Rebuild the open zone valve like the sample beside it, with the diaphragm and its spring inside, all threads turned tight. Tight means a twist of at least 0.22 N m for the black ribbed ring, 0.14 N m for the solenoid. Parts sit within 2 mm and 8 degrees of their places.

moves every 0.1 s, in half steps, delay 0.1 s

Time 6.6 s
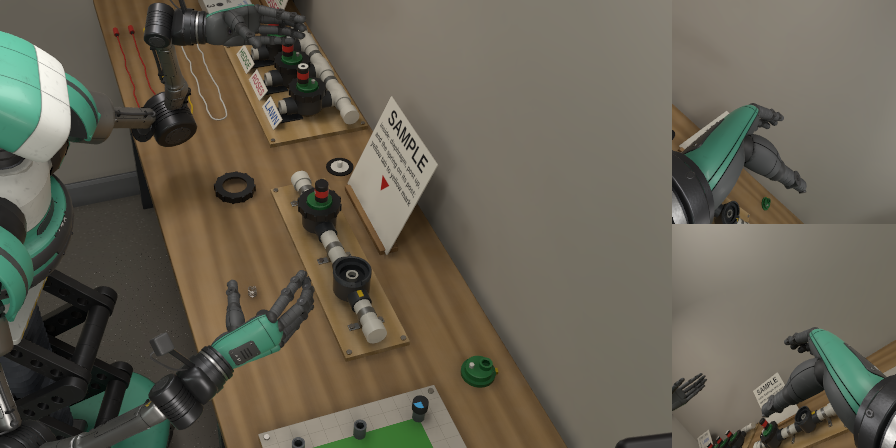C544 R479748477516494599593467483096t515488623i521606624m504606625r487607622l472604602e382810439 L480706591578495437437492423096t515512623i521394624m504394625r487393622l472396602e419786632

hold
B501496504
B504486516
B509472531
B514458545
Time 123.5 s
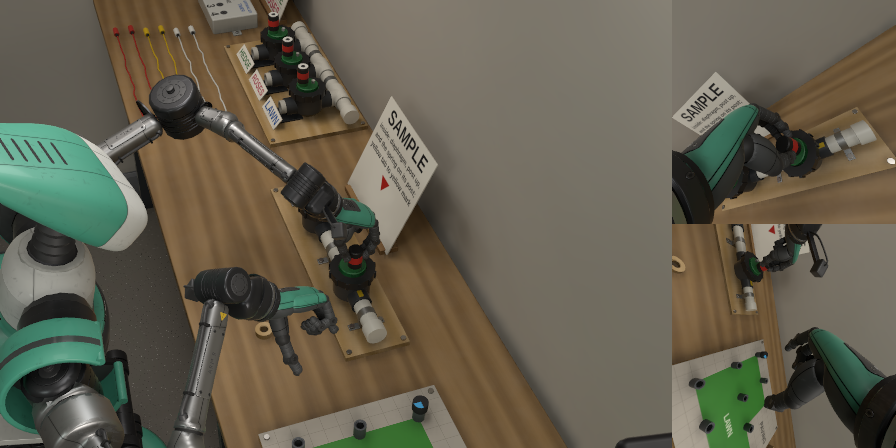C544 R498768464541587472556500583056t515498624i515595625m506543574r490540566l479539559e446763384 L517794541500600501403500474019t516470624i523436625m506436625r490458556l478458551e430749595

L500502500498606500500t500470487r500499499e479540540
L500502500498604500500m500515493
L500500500498602500500t500471488
L500500500498596500500i497513496
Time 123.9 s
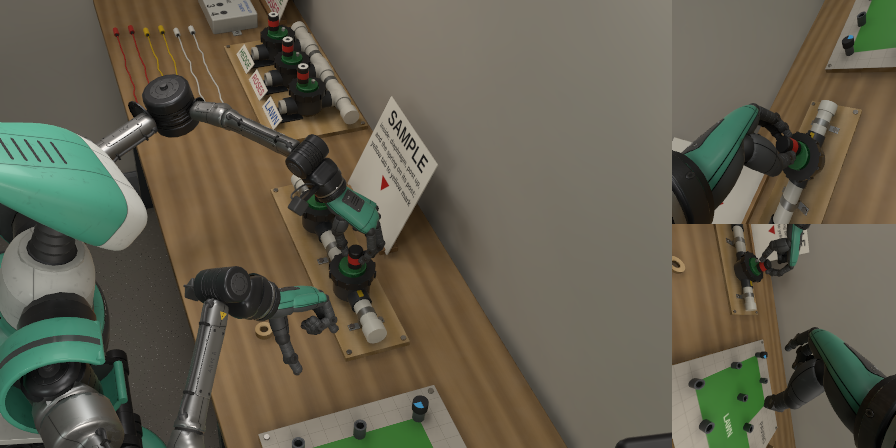C544 R498767464541587472556500583056t515498624i515595625m506543574r490540566l479539559e446763384 L517794542500600501413499548019t516470624i524437624m506436625r490457556l478458551e428758600

L501500498498584500500t500474490i498511496m499514494
L500500498498560500500t498479493i498509498m499511496l500500499
L498500499500530500500t496475490i498511496m499512495
Lt495472489i498513496m500513495
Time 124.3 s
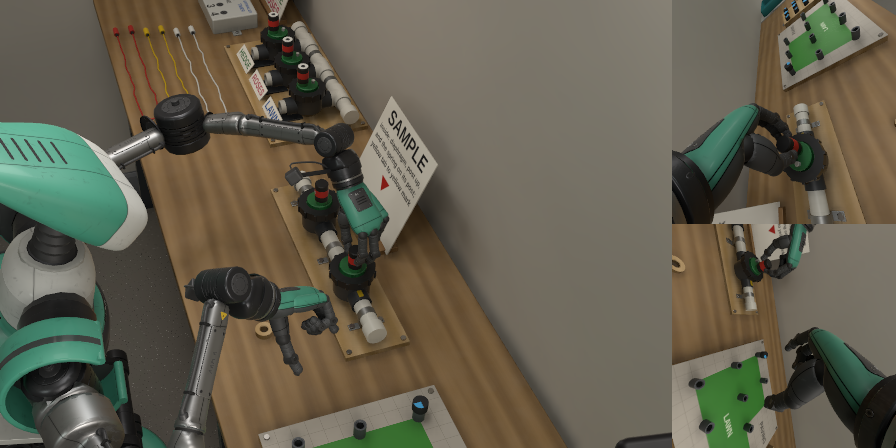C544 R498768464541587472556500583056t515498624i515595625m506543574r490540566l479539559e446763384 L518794542500600500448500585019t520470624i524436625m505437625r490457556l478458551e433764596

L500500498500502500500t495470488i498515495m501514494
Lt495468486i498516494m501515493
hold
Lt495466484i498516494m500516492
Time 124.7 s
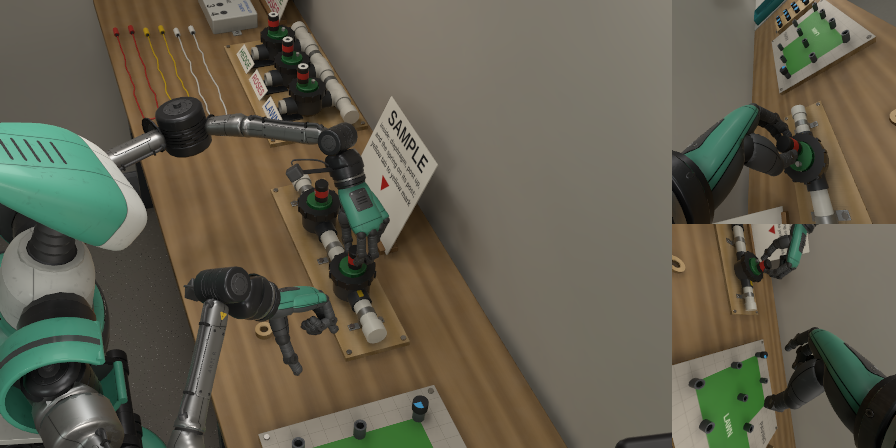C544 R498768464541587472556500583056t515498624i515595625m506543574r490540566l479539559e446763384 L518794542500600500449500586019t520470624i523436625m506437625r490457555l478458550e433764595

Lt495465484
L498498499500510500500t494465484
L498498499500524500500e511496485
L498498499500534502500
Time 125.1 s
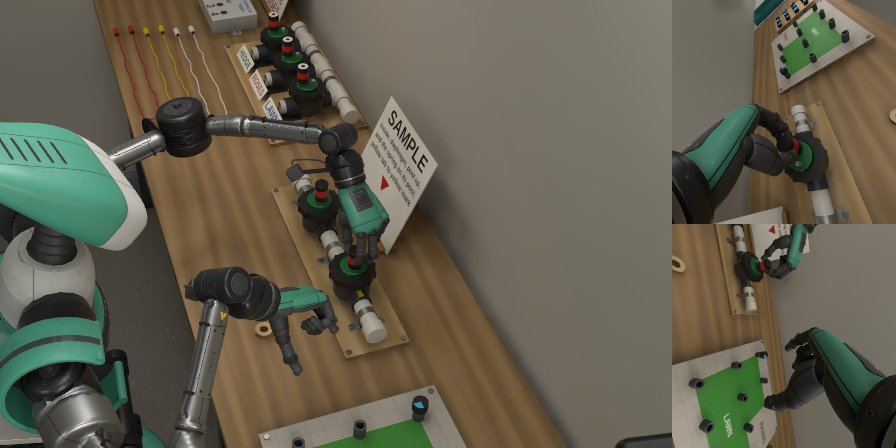C544 R498768464541587472556500583056t515498624i515595625m506543574r490540566l479539559e446763384 L518794542500600500453500588019t519470624i524436625m506437625r490457555l478458550e434764594

L498498499502536500500
L497498497500530500500
Lt491465483
hold
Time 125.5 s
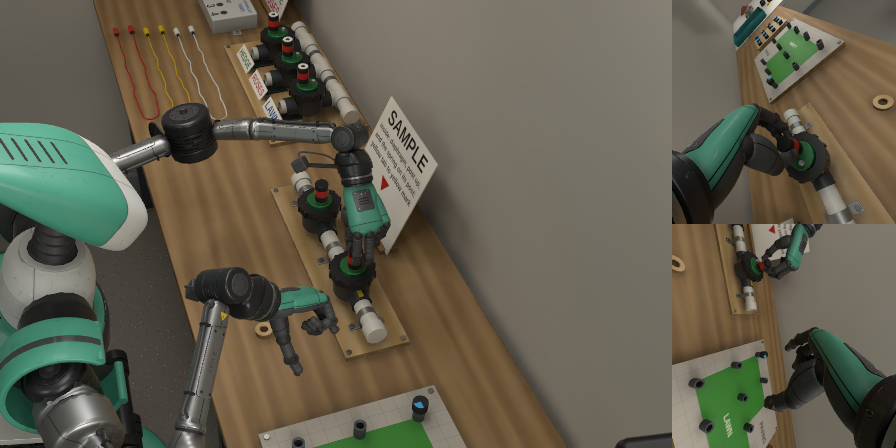C544 R498768464541587472556500583056t515498624i515595625m506543574r490540566l479539559e446762384 L518795541500600500472500596018t521470624i524437625m507437624r490457555l478458550e437764590

hold
L498498499502514500500
L498498499502524500500t489465484
L498498499500528500500
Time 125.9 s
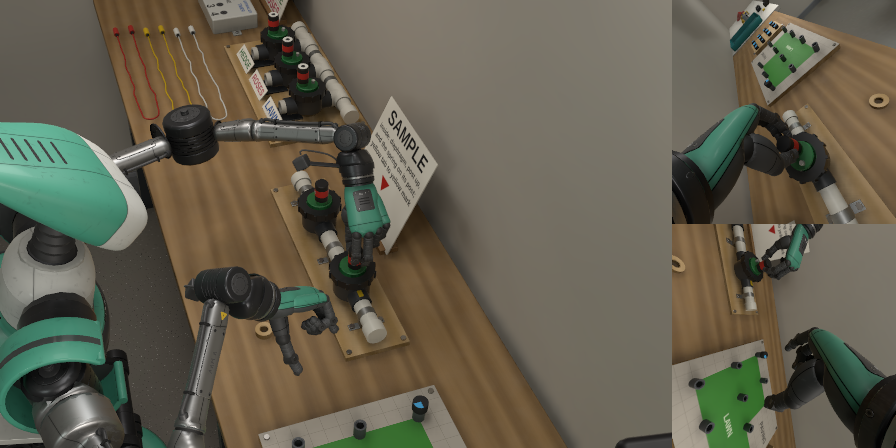C544 R498768464541587472556500583056t515498624i515595625m506543574r490540566l479539559e446762384 L518795541500600500478500597018t521470624i524437625m506437625r490457555l478458550e438764588

L498498499500526502500
L500498500500518502500t487465483i498514495
hold
hold
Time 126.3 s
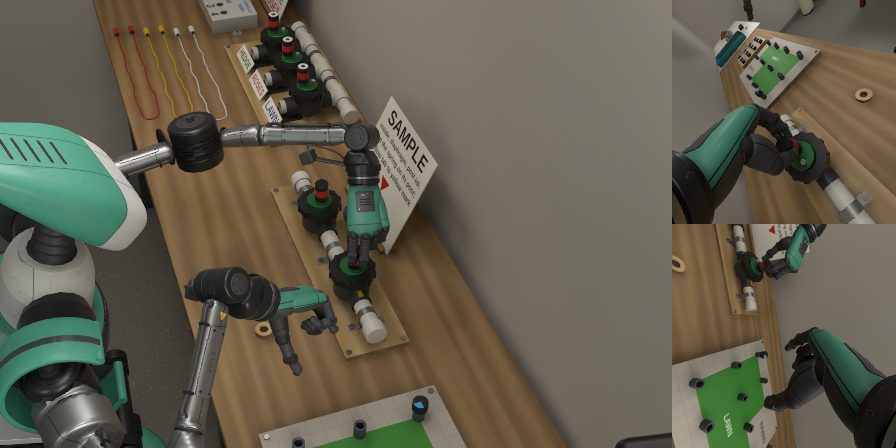C544 R498768464541587472556500583056t515498624i515595625m506543574r490540566l479539559e446762384 L517795541499600500491500600018t522470624i524437624m506437625r490457555l478458550e440764583

L500498500500514500500
L500498500500524500500
L500498498500530500500
L498498499502528500500
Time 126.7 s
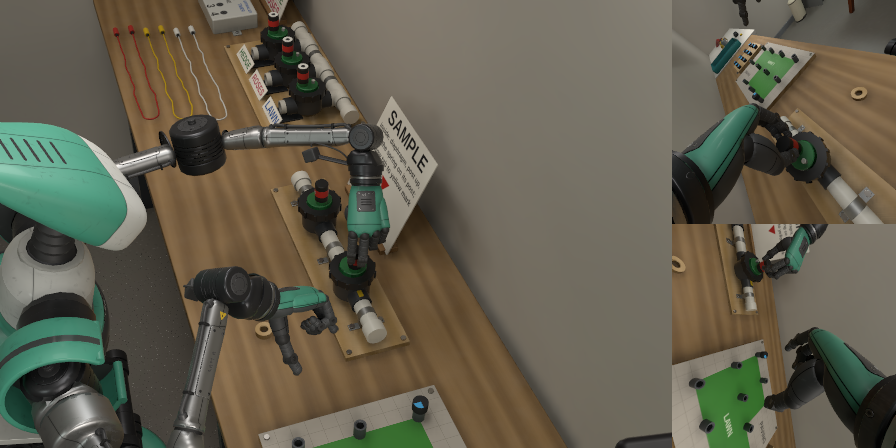C544 R498768464541587472556500583056t515498624i515595625m506543574r490540566l479539559e446762384 L518795541500600500501500600017t522469624i524437624m506437625r490457555l478458550e443763578

L500498500502518500500
L502498500500508500500
hold
hold
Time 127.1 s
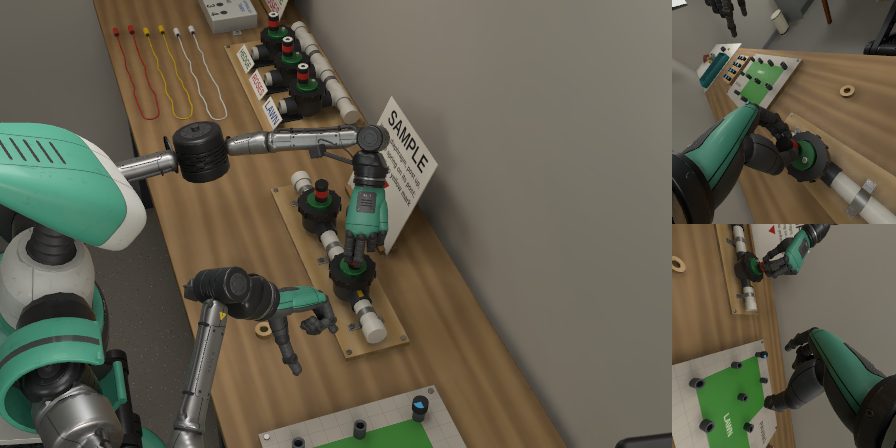C544 R498767464541587472556500583056t515498624i515595625m506543574r490540566l479539559e446762384 L517795541499600500511500599017t522469624i524438624m507437625r490457555l478458550e444763575

L502498500t492482494i499506498m500509497
L502498500502502500500t500501500i499500500m500501500
Li500499500m500499500
Lt499501500i500499500m500498500
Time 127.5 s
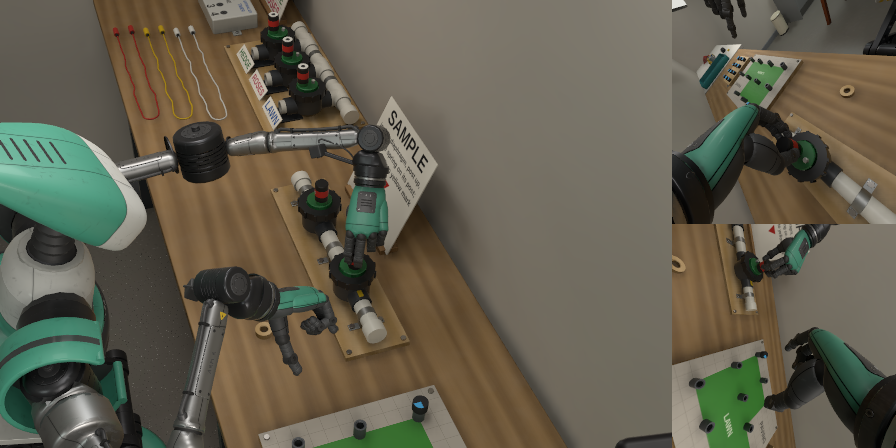C544 R498768464541587472556500583056t515498624i515595625m506543574r490540566l479539559e446762384 L517794541500600500511500599020t524471624i524437625m507436625r490457555l478458550e444762574

L500498502t498501500i500498500m500497500
L500496502t498502500i500497500m500497500
L500488500t495509500i500490500m500492500r500501504l501502502
L500480500t494515500i500485500m500487500l501502505
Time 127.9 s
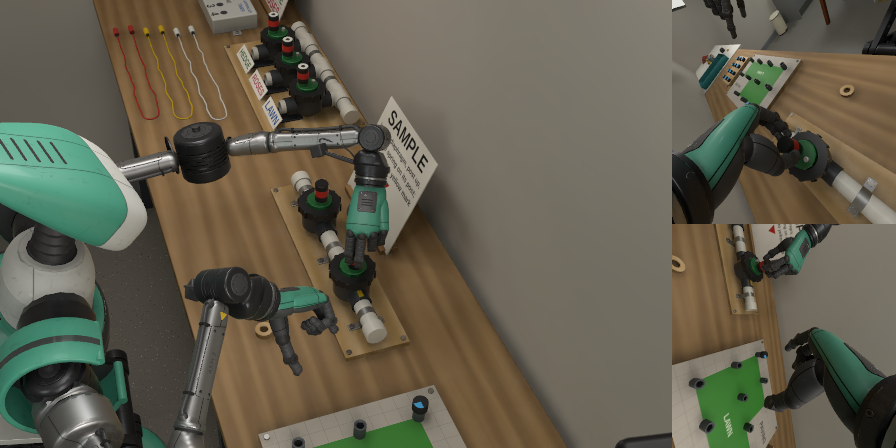C544 R498768464541587472556500583056t515498624i515595625m506543574r490540566l479539559e446763384 L518794541500600500512500599028t522475624i524432625m507431625r490458556l478459551e444762574

L498468500500498498500t494517500i500482500m500483500r500502507l500501504
L496460499500494498500t496516500i500484500m500484500r500501504l500501506
L490450500501488494500i500491500
L482444502500480492500r500500502l501500504e474480562
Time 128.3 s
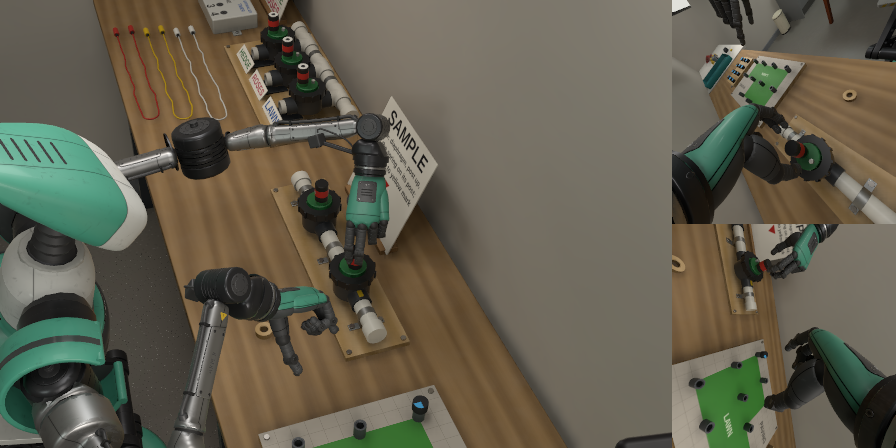C544 R498768464541587472556500583056t515498624i515595625m506543574r490540566l479539559e446763384 L517785541502600501507499600068t516494624i524412625m507412625r490459562l478461558e443759576

L472444503500474490500e458482580
L462448503501470487500r500500502l500500501
L449456502501466485500r500500502
L441460502500464484500
